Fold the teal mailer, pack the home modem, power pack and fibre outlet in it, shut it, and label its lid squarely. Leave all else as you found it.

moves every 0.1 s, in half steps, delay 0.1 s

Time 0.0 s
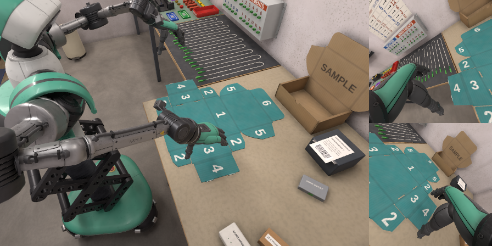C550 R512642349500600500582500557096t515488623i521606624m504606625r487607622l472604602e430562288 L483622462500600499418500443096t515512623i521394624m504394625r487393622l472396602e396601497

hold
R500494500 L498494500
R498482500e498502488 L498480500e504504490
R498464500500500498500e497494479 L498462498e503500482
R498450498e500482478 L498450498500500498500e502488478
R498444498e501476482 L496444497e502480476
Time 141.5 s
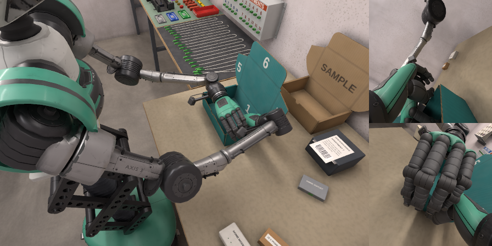C550 R553666376500600500468500595006t514537624i521558625m504558624r487558622l472558609e494616311 L540651366546568443507561579015t511463622i521432626m504433625r487432621l473430609e442626428

Rt502506498 Lt509521504
Lt510523504
Rt501504499i500498500 L500520500t510524503
Rt500501500i500499500m500499500r500499500 L500508500t511525503
R502500500t500499500i500501500m500501500r500501500l500501500 L500490502t512526503
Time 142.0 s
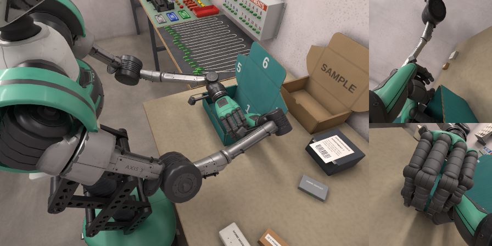C550 R553666376500600500468500595006t514536624i521558625m504558625r487558622l472558609e494616311 L540650366546568443507561579021t512469623i521432626m504433625r487432621l473430609e442626428

R500500500498500500500t500499500m500502500r500502500l500502500 L501470504t512524502
Rt500498500i500502500m500502500r500502500l500503500 L499454506t510520501
R500500500496502499500t500497500i500501499m500502500r500503500l500503500 L499438504
R500498502t500493500i500505499m500505500r500507500l500507500 L499434504500500502500t497497500
R500496502498500498500t501490500i500510500m500509500r500510500l500510500 L498456526505496507500t492485500e500484535
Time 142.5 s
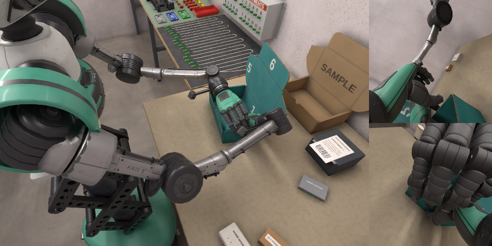C550 R553666376500600498469502595014t514533624i521562625m504562625r487562622l472563609e494616311 L540638366545569443506561579044t524491625i521432626m504433625r487432621l473430609e443624432

R500498502498500498500t501491500m500508500r500509500l500510500 L495482554512492512500t492483499
Ri500506500r500505500 L492498586519486517500t495488499
R497498504498502500500i500503500 L491502604523484522500
R498498502496502499500 L492502612524482524500
L492504612526480527500
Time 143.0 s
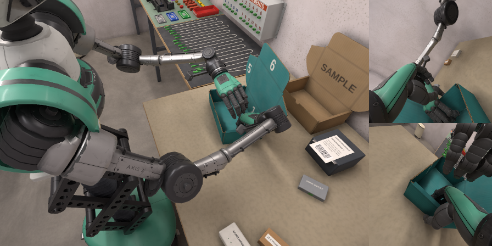C550 R553666377501600496470504595032t515524624i521573625m504570625r487571622l472573609e494616311 L538637388539583461488547587027t515474625i521432626m504433625r487432621l473430609e440619446

R500500500498500500500i500499500 L494506612528480527500
R500498502498500500500 L494508610526482525500
Ri500498501 L494506600525484522500
R498498502498502500500 L493508590521486520500
Ri500498500 L494506574517488517500e502470527
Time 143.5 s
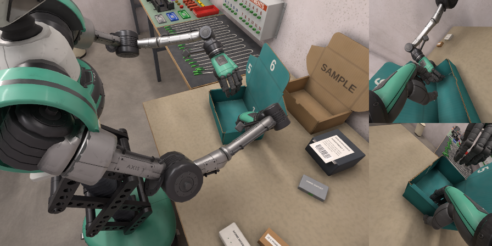C550 R553665377502600495470506595032t515524624i521572626m504570625r487571622l472573609e494616311 L536639413525595483468524592027t515474625i521432626m504433625r487432621l473430609e438610457

R498500500498500500500i500498500 L497506558514490514500
L498502534509494508500
hold
hold
Ri500499499
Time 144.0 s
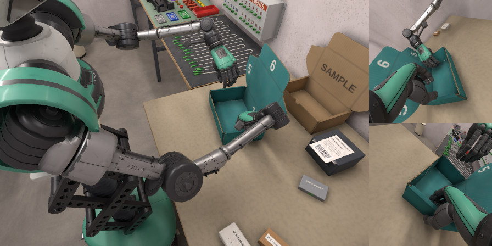C550 R553665377502600494470507595032t515524624i521571626m504570625r487571622l472573609e494616311 L535640424518598493461514591027t515474625i521432626m504433625r487432621l473430609e438607460

Rt500501500i500497499m500498500r500498500l500498500 L500498498t500498500i500502500m500502500r500502500l500502500
R500500498t501503500i500495499m500499500r500494500l500494500 L495492491493504495500t500495499i500503499m500501500
R500500498502500502500t501514497i500490498m500497499r500493500l500493500 L491484480484508487500t500498500i500502500m500501500
R499502496501500504500t503527492i499484496m500494498 L483478467473516477500
R499502496503500507500t504535485i499480493m500491497 L479472454466520470500
R501500496505500507500t503524490m500494498 L479472442461522467500
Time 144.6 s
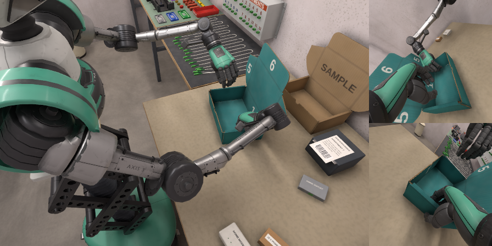C550 R553666376500600494470505595008t516539621i520560624m504565624r487564622l473566609e495616311 L533636419528593478471530591023t515472625i521435625m504434625r487434621l473432609e433612459

R501498496507500505500t501516494i500484495m500494499r500496500l500496500 L483474430459524467500
R501500494509500506500t501513495i500483494l500495500 L491480418461524467500
R501500492511498508500i500482494m500496500r500495500l500495500 L497486404464520470500
R503498492511498508500t500512496i499486496r500496500l500496500 L507492398471516477500
R503496494511500508500t500515494i499482494m500495499 L514496401482510485500
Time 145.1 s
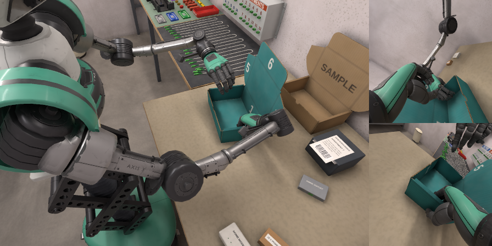C550 R553666375493600503470495595004t516540621i522559625m504560623r487559622l473560609e495615312 L532630395545568442502564577023t515472625i521435626m504434625r487434621l473432609e432623447

R501498494509500508500t503525488i498479491m501492497r501493497 L518500416491506492500e525508459
R501498494507500505500t503526486i498478490m501492496r501493497 L517504434
R503498496507500505500t504528486i499477490m501490496l500498500 L515510446
R503498496507500505500i499476489r501496498l500497500 L515514446
R501498496505500505500t502529485i494478490l500499500 L517516446
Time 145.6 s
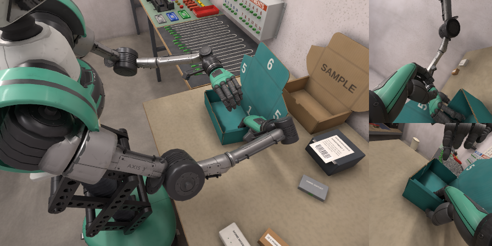C550 R553665374488599510470487595003t517540622i524558625m505558624r488557622l472558609e496614312 L536631378545564438506567574023t515472625i521435626m504434625r487434621l473432609e438624438

R501498496t502529485i497477489l501498500 L516516450
R500498498494500501500 L513516458
R500500502486500500500 L510514465
R497500506481500495500 L508508475
R497502506479500493500 L505508483
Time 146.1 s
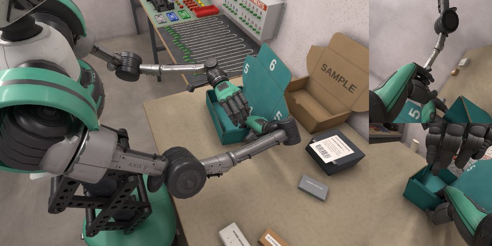C550 R553665374488599503470493595003t517540622i522558625m505557624r488556621l473556609e497613313 L540635366545564438506567574023t515472625i521435626m504434625r487434621l473432609e442625432

R500500502487500494500t501529485m500491495r500498499l500499500
R500500500
R498500500498500500500 L500500500
hold
hold
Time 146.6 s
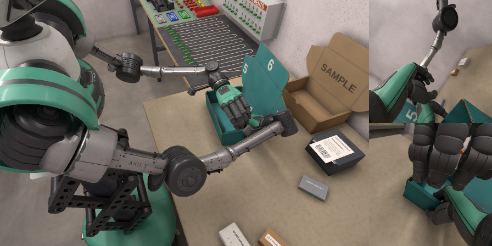C550 R553666374490599497470500595003t516540622i522558625m505557623r488556621l473555609e497613313 L540636365545564438506567574023t515472625i521435626m504434625r487434621l473432609e442625431

L497504504500506500500
L493510507500512500500
L492524509500514500500
L493536507500514500500
Rt501529485m500490494r500499500 L495544503500510500500
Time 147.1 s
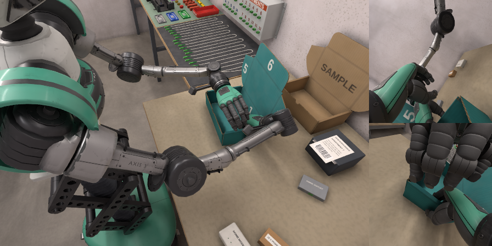C550 R553666374490599497470500595003t516539622i522558625m505557623r488556621l473555609e497613313 L539639366541564435512567573023t515472625i521435626m504434625r487434621l473432609e444623430

L498544502
L500540500
L500534500
L500528500
R500498500 L498528502
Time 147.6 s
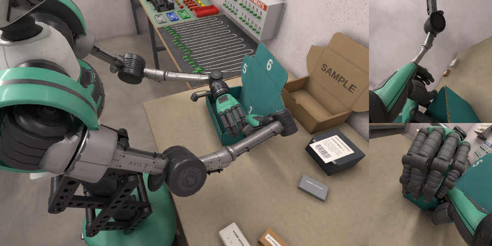C550 R553666374490599497470500595003t516539622i522558625m504557623r488556621l473555609e497613313 L539648366539564433514567573019t514468624i521435626m504434625r487434621l473432609e446623427

L498524500t502507501
Lt503511502
Lt504514503
Lt505517504
Rt500526488i498480491 Lt506519504
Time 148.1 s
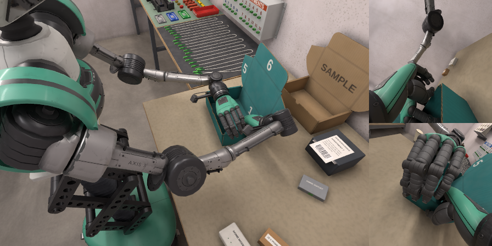C550 R553666374491599497470500595003t516539622i522558625m504557623r488556621l473555609e497613313 L538650367539564434514567573013t512462622i521435626m504434625r487434621l473432609e446623427

R500500500496500499500t499519492i498483493m501492496 L498520498t507520504
R500500502492498499500t498515494i498486494m501493496r500500501 L500524498t507522504
R500502502488498498500t498512496i498487495m501494497r500501501 L500526498t508523504
R502504502485500495500t498510496i499488495m500495497l500501500 L500528498t509525504
R502506502487500496500t498509497m500496498r500497499 L500530500t510526503
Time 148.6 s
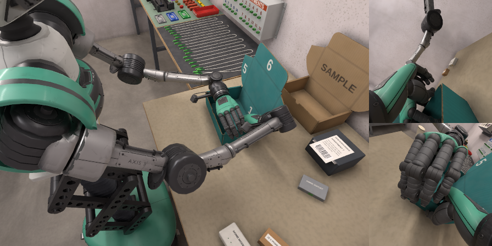C550 R553666374493599490470508595004t515538623i522558625m505557623r488557622l473555609e497612315 L538650367540564434515566573015t512464623i521435626m504434625r487434621l473432609e446623427

R502506500490500498500t499509497i499489496m500497498r500497499 L500532500t510528503
Rt499509497i499490496m500498499 Lt511529503
Rt499509497 Lt512531503
Rt499508497i499491496 Lt512532502
Ri500491497 Lt513533502
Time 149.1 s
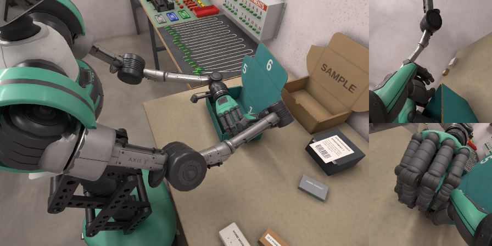C550 R553666374494599485470512595005t514537623i520557625m504557623r488555621l473556609e497611315 L538650367540564434515566573016t513465622i521435626m504434625r487434621l473432609e446623427

Rt500508498 Lt513534502
Ri500491497m500498499 Lt514535502
Rt500510497i499490496 Lt514536502
R505504495t500512496i499489496m500497499 L497534504t514537502
R505506493t500513495i499488495m500496498 L497532508t514537501
R506506491i500487495 L496532512t515536501
R506506491t500512496m501495498r500498499 L498530514t516536501
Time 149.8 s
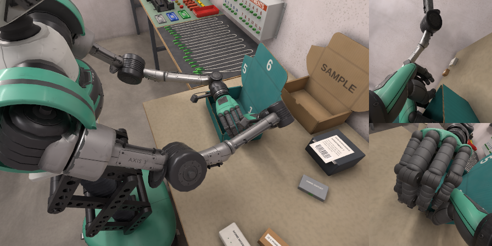C550 R553666374494599486470512595004t515538623i521558625m504557623r487556622l473556609e497611315 L538649366540564434516566573018t514467623i521435626m504434625r487434621l473432609e446623427

L496512512t516537501e494502513
L496490510
L497470508t515535500
L499452504
L500430500t510520498
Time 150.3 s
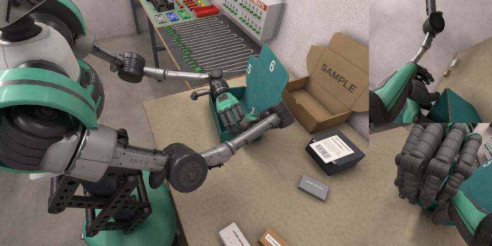C550 R553666374493599486470511595004t517538623i522560626m505556622r487554621l473556609e497612315 L538644367539564434515567573039t524488626i521435626m504434625r487434621l473432609e445623430

Rt497508497i499489496m500498499 L502416502t500506499
Rt499504499i500497499m500501500 L501434516t489482501
Rt500501499i500502500r500501500 L500460538t486473501
R500504500502498498500t500500499i500502500m500502500r500502500l500502500 L500480563t490476500
R498502502504498499500t500499499i500503500m500503500r500503500l500503500 L502488577t495486499
